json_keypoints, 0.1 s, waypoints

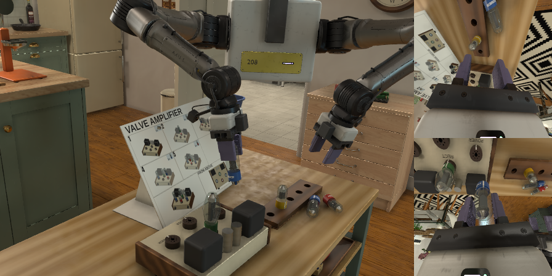R 560 -160 233, 11 19 -98, -91 42 -2, 33. L 465 96 201, -15 -27 -95, 83 49 -28, 44. Base. Camera 1469 -243 602, -94 2 -34, 1 100 4
{"right": {"points": [547.4, -182.8, 349.9, 584.3, -171.4, 233.2, 536.3, -149.0, 232.3]}, "left": {"points": [483.3, 128.6, 314.9, 491.4, 111.6, 192.1, 438.2, 80.0, 209.8]}, "base": [0.0, 0.0, 0.000]}

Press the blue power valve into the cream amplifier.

{"right": {"points": [556.6, -182.2, 325.9, 567.6, -183.9, 206.0, 549.2, -175.9, 205.9]}, "left": {"points": [436.8, 120.0, 277.3, 447.6, 128.8, 153.8, 408.5, 78.6, 163.6]}, "base": [0.2, 0.1, 0.000]}
